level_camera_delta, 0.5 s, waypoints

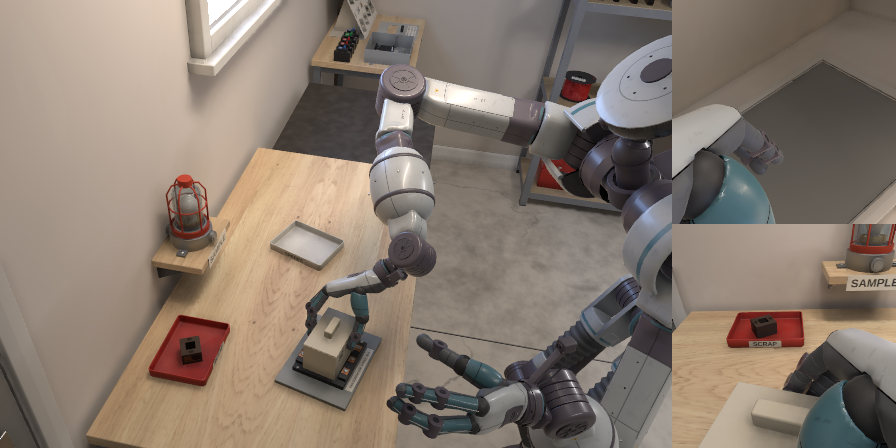R 42 986 877, -22 84 -49, -91 0 42, 71, tips 22 12 153, 30 104 155, 6 104 154. L 148 664 533, -90 -17 40, 34 27 90, 119, tips 21 14 152, 30 -130 154, 6 -130 154. Camera 1952, 3 61 79, 100 -5 0

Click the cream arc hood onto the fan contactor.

R500498499500501500499t500499500i499501500m499501500 L501497501500500500500
